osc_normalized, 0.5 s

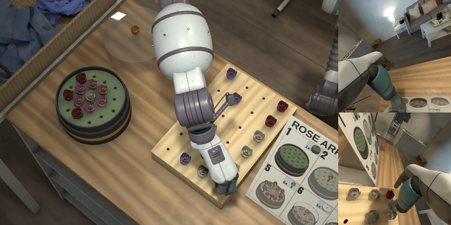R 737 -387 113, 1 -1 -100, 73 68 1, 29, tips 21 24 153, 22 92 155, 8 54 92. L 831 -53 295, 0 0 -100, -100 0 0, 119, tips 21 13 152, 30 -130 154, 6 -130 154. Camera 1223 -335 1441, -43 -16 -89, -30 95 -3

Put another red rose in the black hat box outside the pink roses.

[0.006, 0.020, -0.160, 0.000, 0.000, 0.000, 0.69, 0.000, 0.041, 0.000, 0.007, -0.056, 0.001, 0.000, 0.000, 0.000, 0.000, -0.001, 0.000, 0.000, 0.000, 0.000, -1.00, 0.000, 0.000, 0.000, 0.000, 0.000, 0.000, 0.000, 0.000, 0.000]
